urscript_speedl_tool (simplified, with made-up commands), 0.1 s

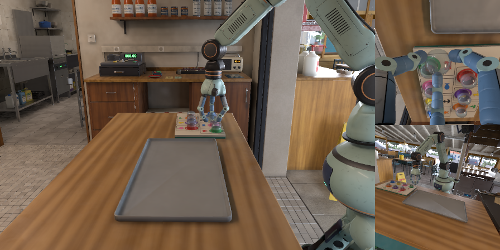R 94 298 1058, -1 100 0, -85 0 52, 37, tips 0 -26 146, 24 13 147, -23 13 146. Base. Camera 389, 0 30 96, 100 1 0

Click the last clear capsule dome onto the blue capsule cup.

speedl(in_tool([-0.238, 0.126, 0.000, 0.00, 0.00, 0.00]), a=5)
rq_move(216)
set_thumb([0.000, 0.000, 0.000])
set_index([0.000, 0.000, 0.000])
set_middle([0.000, 0.000, 0.000])
set_base([0.000, 0.000, 0.00])
